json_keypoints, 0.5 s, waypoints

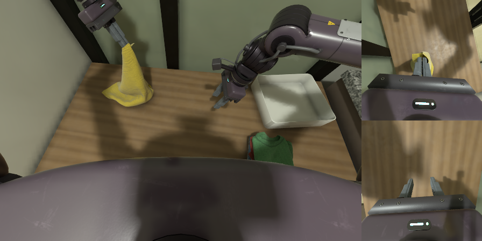R 427 -136 162, 1 31 -95, 100 -3 0, 45. L 560 189 296, -19 -40 -90, -90 43 -1, 1. Base. Head 0 64. Camera 118 0 622, 43 0 -90, 0 -100 0
{"right": {"points": [426.1, -173.7, 276.0, 394.8, -135.4, 162.0, 459.6, -137.4, 161.9]}, "left": {"points": [582.4, 237.7, 403.1, 550.4, 193.7, 295.6, 569.8, 184.5, 295.7]}, "base": [0.0, 0.0, 0.000], "head": [0.002, 1.118]}

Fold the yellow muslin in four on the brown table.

{"right": {"points": [425.9, -173.5, 275.8, 394.7, -135.3, 161.7, 459.5, -137.3, 161.7]}, "left": {"points": [551.1, 230.8, 441.7, 525.9, 163.8, 344.8, 545.4, 159.2, 345.0]}, "base": [-0.1, -0.1, 0.000]}
